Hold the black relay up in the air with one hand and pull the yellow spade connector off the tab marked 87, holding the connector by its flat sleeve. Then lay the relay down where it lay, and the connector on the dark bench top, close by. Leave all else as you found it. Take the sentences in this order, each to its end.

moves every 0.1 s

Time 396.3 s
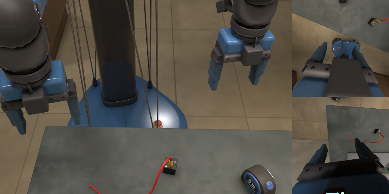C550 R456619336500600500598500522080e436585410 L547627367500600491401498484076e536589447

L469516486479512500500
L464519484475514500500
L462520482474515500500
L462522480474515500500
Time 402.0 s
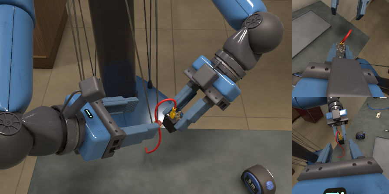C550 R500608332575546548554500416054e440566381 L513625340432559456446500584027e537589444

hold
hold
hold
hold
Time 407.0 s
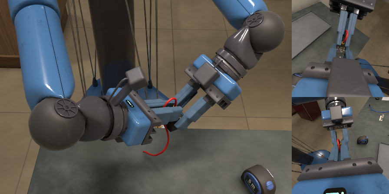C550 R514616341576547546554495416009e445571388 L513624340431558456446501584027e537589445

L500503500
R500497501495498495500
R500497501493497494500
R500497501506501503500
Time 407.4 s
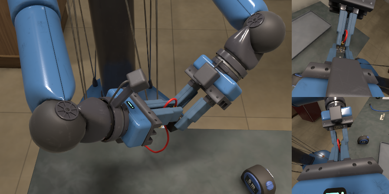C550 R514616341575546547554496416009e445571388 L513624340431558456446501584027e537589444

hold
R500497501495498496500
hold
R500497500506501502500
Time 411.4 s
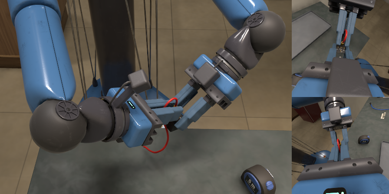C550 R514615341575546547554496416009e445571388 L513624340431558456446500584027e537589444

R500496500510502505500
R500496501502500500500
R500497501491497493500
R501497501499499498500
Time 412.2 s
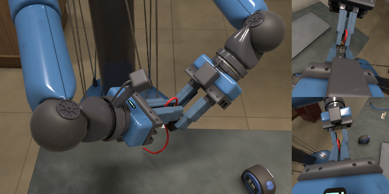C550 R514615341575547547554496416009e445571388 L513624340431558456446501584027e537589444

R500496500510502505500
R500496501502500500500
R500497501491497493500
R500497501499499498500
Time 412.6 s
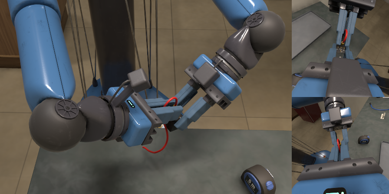C550 R514615341576546546554496416009e445571388 L513624340431558456446501584027e537589444

R501497500510502505500
R501497501502500500500
R500497501491497493500
R500497501499499498500
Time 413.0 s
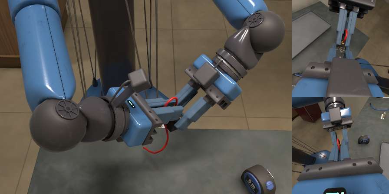C550 R514615341576546547554496416009e445571388 L513624340431558456446500584027e537589444

R501497500510502506500
R501497501502500501500
R500497501491497493500
R500497501499500498500
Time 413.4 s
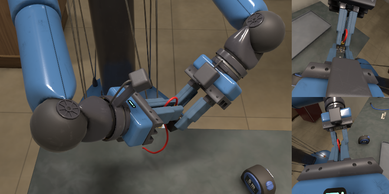C550 R514615341575546547555496416009e446571388 L513624340431558456446500584027e537589444

R501497500510503505500
R500497501502500500500
R500497501491497493500
R500498501499499498500
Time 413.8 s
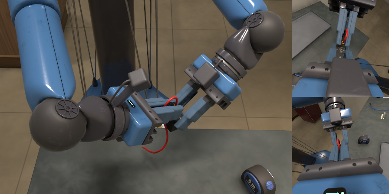C550 R514615341576546547554496416009e445571388 L513624340432558456446500584027e537589444

R501497500511502506500
R501497500506501504500
R500499501496499498500
R499500501495499496500
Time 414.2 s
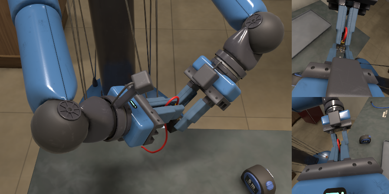C550 R515614341574546548554502416009e446570387 L513625340432559456446500584027e537589444

hold
hold
hold
hold
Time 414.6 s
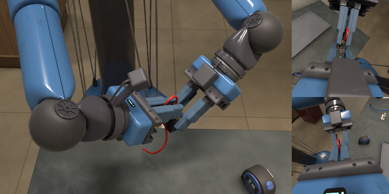C550 R514614341575545548554500416009e446571387 L513625340432559456446500584027e537589444

hold
hold
R497493498
R492488495 L500500500500499500500
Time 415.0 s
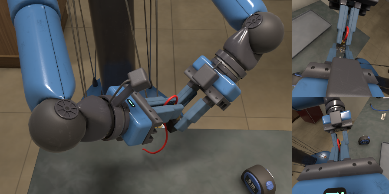C550 R514613341575545548554500416009e445571387 L513625340432559456446500584027e537589444

R480488488499500502500 L500506499501495499500
R469492482498501504500 L500513498502490498500
R464507483495505512500 L500521496504484497500
R465524488492507521500 L501528495505478497500
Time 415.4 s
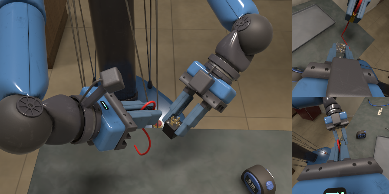C550 R502611334572554543551501414009e441571386 L513630339441562449434499575027e536589448

R469533492490508526500 L501534495506473496500
R474535495489509526500 L502537496506471495500
R478532497489508524500 L503540496506472495500
R480528497491507521500 L503542496505474496500
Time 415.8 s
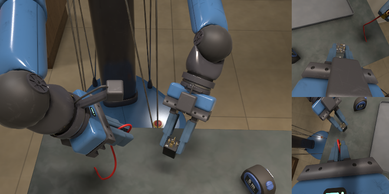C550 R490626332551582525538504408009e440577394 L514647337469571436409498542027e533590452

R484521497493506516500 L502539497504481497500
R489515497495504511500 L501533499502489498500
R494508499497502506500 L501524500501494499500
L500516501
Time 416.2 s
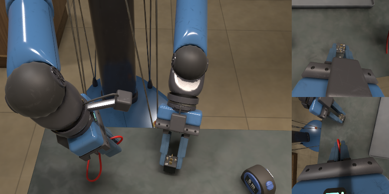C550 R485633331536592516532504405009e441579398 L514662336484574434403500523027e531590449

L500508500
hold
hold
hold
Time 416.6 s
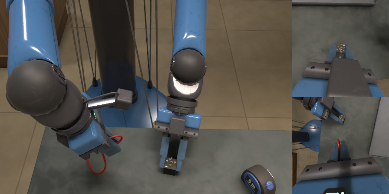C550 R485633331536592515531503405009e441579398 L514663336485574434403500523027e531589448

hold
R500500500 L500501501501500500523
hold
hold
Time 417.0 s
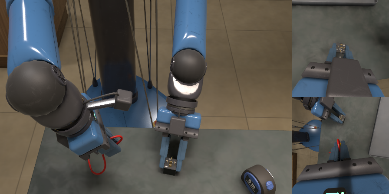C550 R485633331536592515532503405009e441579398 L514663336485574435403500523027e531589448

hold
hold
hold
L501498501
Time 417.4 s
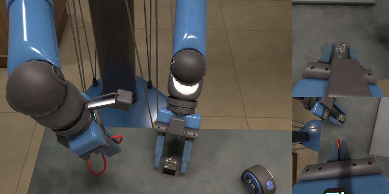C550 R485633331536592515532503405009e441579398 L514664336485574435403500523050e531589448

L502490506
R501502501500500501500 L504480513
R504510502499501504500 L509471519
R509519502497502507500 L515465523
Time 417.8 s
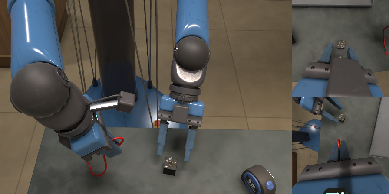C550 R485634331535592515531504405009e441579399 L516658340485574435403500523050e532591456

R513530502495503510500 L522463522
R516538503494504512500 L528464520
R517541503494505512500 L529467518
R515540502495505512500 L526470516
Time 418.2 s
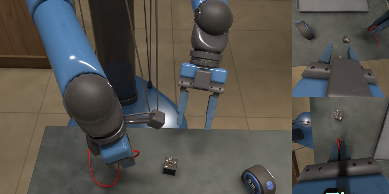C550 R492650332519598507525502403009e448578399 L528640350484574435403500523050e533591468

R509536502496503508500 L521476512
R505530501497501504500 L516482509
R502522500 L509491505
R500514500 L502497501
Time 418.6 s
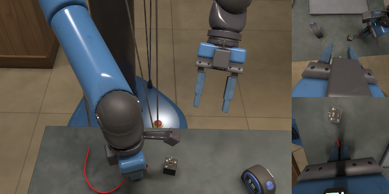C550 R495664333510599503522500403009e453574395 L535632355484574435403500523050e532591472

R499507500
hold
hold
R500500501500500500533
hold
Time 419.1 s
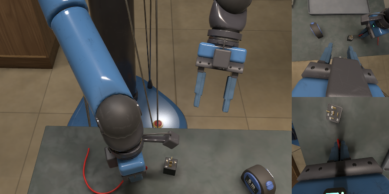C550 R495666332510599502522500403009e454573395 L535632354485574435403500523050e532591472

hold
hold
hold
hold
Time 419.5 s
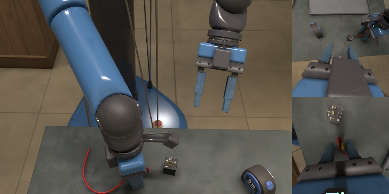C550 R495666333510599502522500403042e454573395 L535632354485574435403500523050e532591472

R500498500
R500487500
R499475500
R497462499
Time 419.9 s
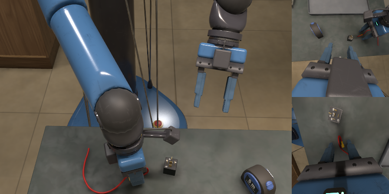C550 R495660332511599502522500403042e452576398 L535632354485574435403500523050e532591472

R493454499
R486455497
R479461495
R478470494
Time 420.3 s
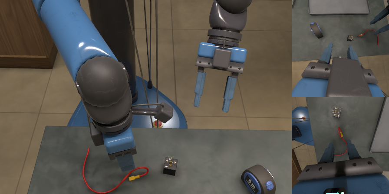C550 R489641331511599502522499403042e447579402 L535632355485574435403500523050e532591472

R482480496
R489490498501500501500
hold
hold
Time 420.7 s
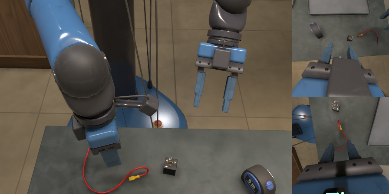C550 R484636330510599503522500403042e445580402 L535632354485574435403500523050e532591472

R501499500
hold
hold
hold
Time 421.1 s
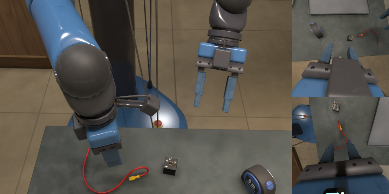C550 R484636330510599503522500403042e446580402 L535632354485574435403500523050e532591472

hold
hold
hold
hold
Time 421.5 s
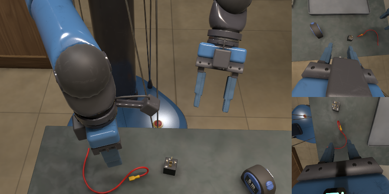C550 R484636330510599503522500403042e446580402 L535632354485574435403500523050e532591472

hold
hold
hold
hold
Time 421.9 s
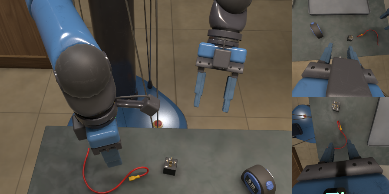C550 R484636330510599503522500403042e446580402 L535632354485574435403500523050e532591472

done
